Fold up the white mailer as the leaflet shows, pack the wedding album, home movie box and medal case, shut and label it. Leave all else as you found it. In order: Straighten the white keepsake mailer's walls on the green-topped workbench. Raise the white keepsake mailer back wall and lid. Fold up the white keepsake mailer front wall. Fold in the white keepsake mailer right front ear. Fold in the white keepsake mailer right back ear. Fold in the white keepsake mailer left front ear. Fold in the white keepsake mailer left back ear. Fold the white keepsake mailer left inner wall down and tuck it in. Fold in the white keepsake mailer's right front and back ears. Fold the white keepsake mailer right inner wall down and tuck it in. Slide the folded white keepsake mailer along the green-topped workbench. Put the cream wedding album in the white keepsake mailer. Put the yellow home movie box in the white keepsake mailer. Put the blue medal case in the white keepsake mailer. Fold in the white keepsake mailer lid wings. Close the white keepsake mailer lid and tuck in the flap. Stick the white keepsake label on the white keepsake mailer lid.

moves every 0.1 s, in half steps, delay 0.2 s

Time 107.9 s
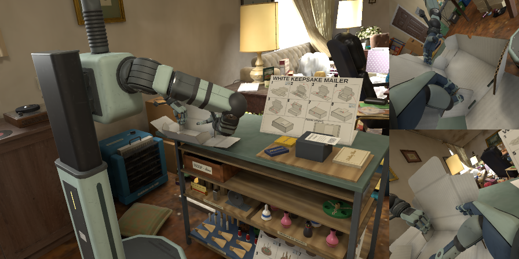C520 R502612590423521560562500579080t513480598i517595602m503599599r490600597e524566483 L470625624505600506421500562000t514467604i518456605m504459605r491462601e391544623

Ri501499499m500489503r500489502
Rt500506502i501501499m500490501r500496500
Rm500496500r500496500
Rt500503500i500503498m500497500
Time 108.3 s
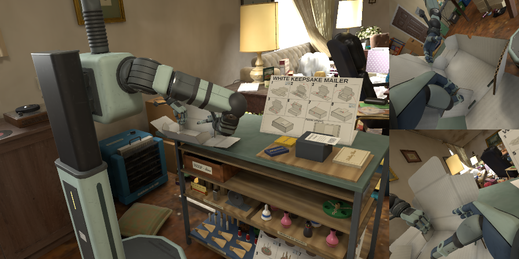C520 R502612590423521560562500579080t513489603i517581607m503590605r490588602e524566483 L470625624505600506421500562000t513467604i518456604m504459605r491462600e391544623

Rt500504500i500503498
Ri500505498m500499500
Rt500509501i500502499m500497500
Rt500501500i500507498m500499500
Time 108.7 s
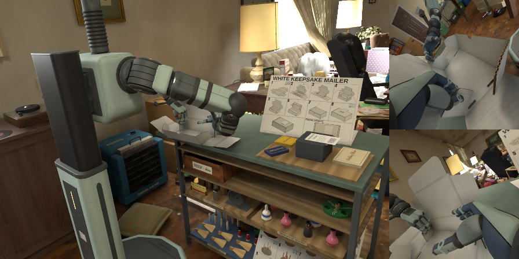C520 R502612590423521560562500579073t513495604i517579607m504583605r490583602e524566483 L470625624505600506421500562000t513467604i518456604m504459605r490462600e391544623

Ri500503498
Ri500503498
Ri500502499
Ri500503498
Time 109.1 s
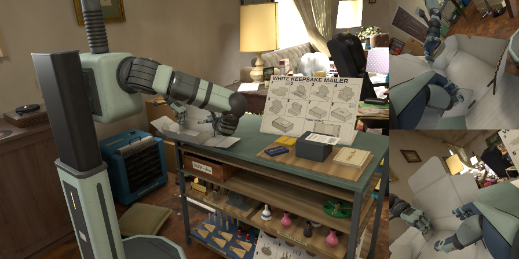C520 R502612590423521560562500579069t513499605i517581607m504581605r490582602e524566483 L470625624505600506421500562000t513467604i518456604m504459605r490462600e391544623

Ri500503498
R500500500t500501500i500505498
R503510503t500499500i501502498
R505518506t500499500
R504520504
R501518501
